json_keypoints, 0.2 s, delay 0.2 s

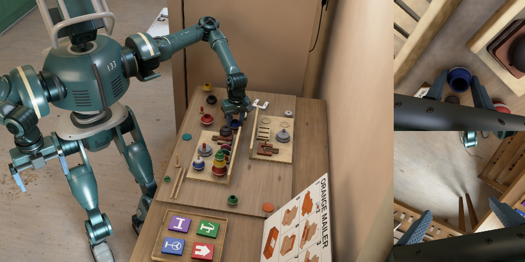R 392 -278 261, 0 0 -100, 0 100 0, 110. L 279 484 38, 0 0 -100, -26 -97 1, 44. Base. Camera 1287 -308 1088, -65 39 -65, 53 85 -2
{"right": {"points": [391.8, -277.8, 381.4, 391.7, -342.7, 261.3, 391.8, -212.7, 261.4]}, "left": {"points": [279.8, 484.6, 158.2, 271.2, 453.2, 38.4, 287.8, 515.0, 38.0]}, "base": [0.0, 0.0, 0.000]}

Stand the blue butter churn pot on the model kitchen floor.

{"left": {"points": [289.4, 501.9, 213.7, 281.6, 473.5, 93.8, 296.6, 529.3, 93.5]}}
